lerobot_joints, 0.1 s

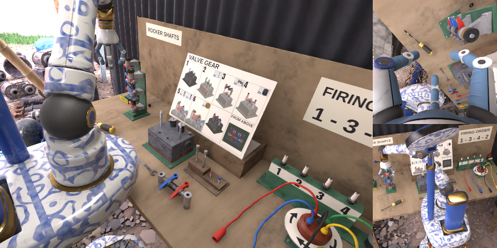R joints -45 32 14 76 -8 73 118, 372 425 307, 1 1 -100, 51 -86 0, 68, tips 0 -43 144, 36 21 144, -36 21 143. Torso joints 588. Base. Camera -40 -470 609, 61 58 -54, 72 -69 7
{"j1.pos": -44.7, "j2.pos": 31.5, "j3.pos": 13.9, "j4.pos": 76.1, "j5.pos": -7.8, "j6.pos": 72.6, "j7.pos": 118.0, "grip.pos": 48, "thumb_x.pos": 0.0, "thumb_y.pos": -42.7, "thumb_z.pos": 144.1, "index_x.pos": 36.2, "index_y.pos": 20.6, "index_z.pos": 143.8, "middle_x.pos": -35.7, "middle_y.pos": 20.7, "middle_z.pos": 143.2, "t1.pos": 587.8, "forward.pos": 0.0, "left.pos": 0.0, "turn_left.pos": 0.0}

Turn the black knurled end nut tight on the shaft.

{"j1.pos": -45.4, "j2.pos": 30.4, "j3.pos": 14.1, "j4.pos": 77.6, "j5.pos": -7.5, "j6.pos": 72.4, "j7.pos": 119.0, "grip.pos": 47, "thumb_x.pos": 0.0, "thumb_y.pos": -41.6, "thumb_z.pos": 143.6, "index_x.pos": 35.8, "index_y.pos": 20.6, "index_z.pos": 143.7, "middle_x.pos": -36.1, "middle_y.pos": 20.8, "middle_z.pos": 143.3, "t1.pos": 587.7, "forward.pos": -0.1, "left.pos": 0.2, "turn_left.pos": 0.0}
